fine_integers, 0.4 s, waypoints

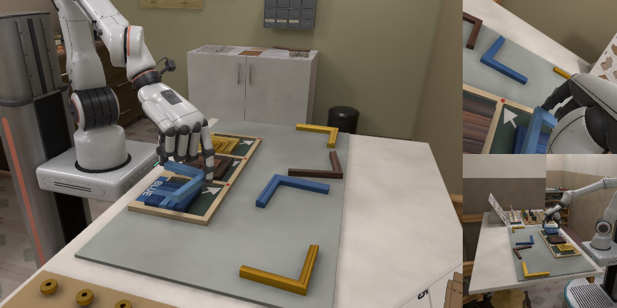R 435 -190 89, -1 -1 -100, 95 -30 0, 78, tips 22 0 177, 21 135 179, 9 64 89, -14 61 80, -31 59 72. Base. Camera 767 -878 472, -28 86 -42, 95 31 0
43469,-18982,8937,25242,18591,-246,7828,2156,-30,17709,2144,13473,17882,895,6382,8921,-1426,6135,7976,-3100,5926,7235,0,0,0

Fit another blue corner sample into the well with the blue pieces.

43081,-16458,7290,23171,21182,84,6293,2223,1682,17818,2212,11813,18079,896,6348,8904,-1463,6106,7979,-3024,5893,7287,-3,1,0
